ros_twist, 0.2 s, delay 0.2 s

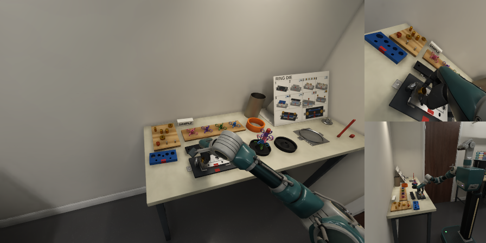R 492 -188 45, 0 0 -100, 100 5 0, 8, tips 15 30 124, 16 62 126, 6 45 63, -10 43 56, -22 41 51. Base. Head -11 38. Camera 137 -21 552, 77 -15 -62, -19 -98 0

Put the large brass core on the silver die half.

twist: {linear: {x: 0.006, y: 0.004, z: 0.049}, angular: {x: 0.00, y: 0.00, z: 0.00}}
gripper: {position: 0.012}
thumb: {thumb_x: -0.001, thumb_y: -0.008, thumb_z: 0.002}
index: {index_x: -0.001, index_y: 0.010, index_z: 0.002}
middle: {middle_x: 0.000, middle_y: 0.000, middle_z: 0.000}
ring: {ring_x: 0.000, ring_y: 0.000, ring_z: 0.000}
little: {little_x: 0.000, little_y: 0.000, little_z: 0.000}
cmd_vel: {linear: {x: 0.000, y: 0.000}, angular: {z: 0.00}}
head: {pan: 0.00, tilt: 0.00}
